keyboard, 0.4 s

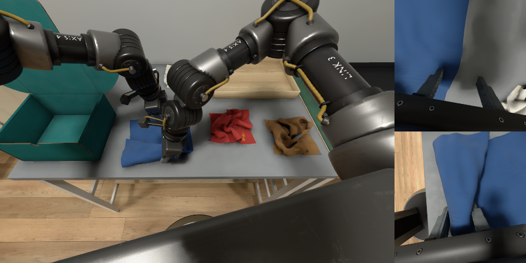R -112 494 255, -37 93 -5, -14 0 99, 37. L -143 491 438, 8 98 20, -11 -19 98, 66. Base. Head -14 55. Camera 513, 0 82 57, 100 0 0

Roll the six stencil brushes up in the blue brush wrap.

R> d1 s6
